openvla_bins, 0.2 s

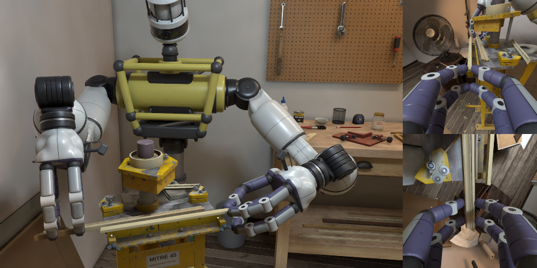R -324 225 869, 14 98 -14, 30 -18 -94, 24, tips 30 -26 234, 29 24 234, -29 25 234, -29 -25 234. L 92 221 957, -88 41 -25, -33 -15 93, 6, tips 30 15 234, 29 -17 234, -29 -9 233, -29 10 233. Camera 476, 1 -96 -28

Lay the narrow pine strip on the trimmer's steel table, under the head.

128 128 128 128 128 128 12 128 128 128 128 128 128 128 128 128 128 128 128 126 122 130 127 128 130 0 128 127 128 128 130 127 128 130 127 128 126 127
